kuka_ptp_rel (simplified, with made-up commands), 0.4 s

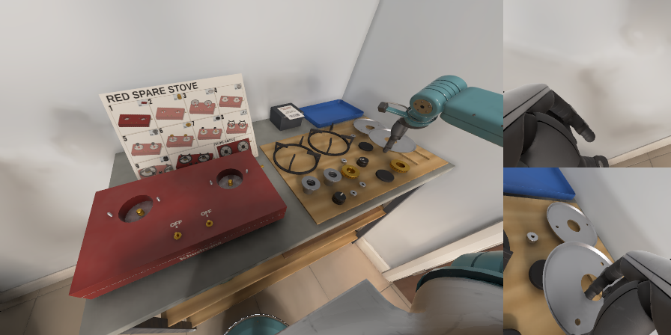R joints 115 96 -103 97 57 -78 69, 422 -648 911, -3 5 -100, 42 -91 -5, 31, tips 15 16 124, 15 79 125, 7 44 64. L joints 133 80 -110 94 77 -69 34, 543 513 1007, 0 -1 -100, -95 -31 0, 10, tips 15 -29 124, 16 -65 125, 6 -43 74. Torso joints 219. Base. Head -23 46. Camera 180 -31 1273, 64 -27 -72, -39 -92 0

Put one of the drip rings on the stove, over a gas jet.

R: PTP_REL {A1 4.55, A2 1.79, A3 -0.76, A4 17.79, A5 3.03, A6 -0.28, A7 -6.64}
R: GRIP(15.6)
L: PTP_REL {A1 0.06, A2 0.10, A3 0.03, A4 0.13, A5 -0.03, A6 -0.07, A7 0.02}
L: GRIP(10.8)
